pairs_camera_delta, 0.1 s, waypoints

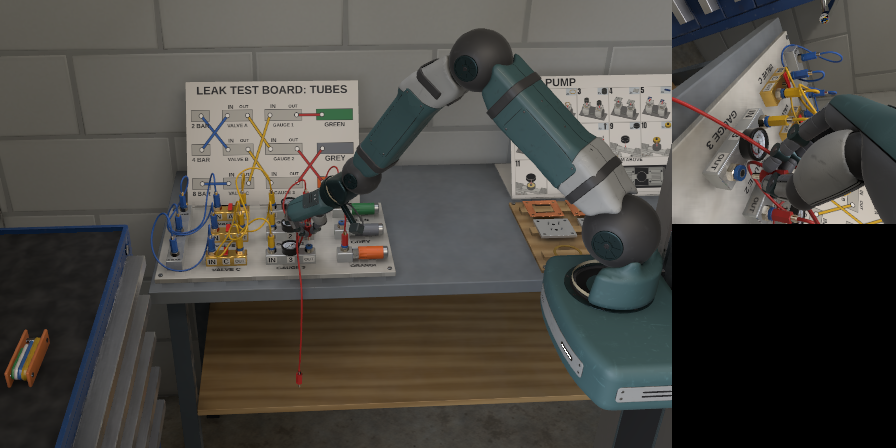R -59 11 1727, 3 45 89, -100 -1 4, 4, tips 15 37 124, 24 52 125, 7 59 125. Base. Camera 1797, 0 -86 -52

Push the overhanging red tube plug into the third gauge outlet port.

position x=+2 y=+6 z=+1 rotation rx=-3.1 ry=+1.9 rz=+1.8 grip=-4 thumb thumb_x=+1 thumb_y=+13 thumb_z=-5 index index_x=-2 index_y=-6 index_z=-3 middle middle_x=-1 middle_y=-7 middle_z=-3 | base forward=+0 left=+0 turn_left=+0.0
